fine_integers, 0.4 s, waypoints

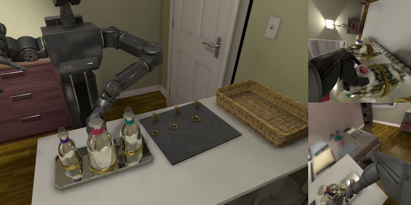R 443 -268 376, 55 57 -61, 44 -82 -37, 81, tips 13 -10 103, 18 89 104, 3 90 105, -11 90 102, -24 88 86. L 539 -48 102, 59 -7 -80, 13 99 0, 28, tips 13 -10 104, 13 -64 105, 5 -37 53, -8 -35 47, -18 -35 42. Base. Camera 1203 -150 673, -73 41 -55, 49 87 0
44319,-26767,37579,-23884,-3897,-9608,8060,1255,-1036,10329,1774,8899,10427,331,8963,10528,-1054,8991,10218,-2364,8786,8575,53931,-4810,10176,1626,24976,-483,2825,1280,-987,10447,1266,-6394,10538,515,-3749,5254,-836,-3507,4712,-1833,-3542,4245,0,0,0

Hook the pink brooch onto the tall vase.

44328,-26770,37576,-23906,-3903,-9592,8060,1252,-1034,10329,1776,8898,10428,330,8961,10529,-1056,8989,10218,-2365,8784,8576,51337,-4469,13317,1618,25103,-524,5451,1276,749,10458,1261,-8447,10552,514,-3703,5976,-835,-3404,5232,-1838,-3414,4566,11,1,-1
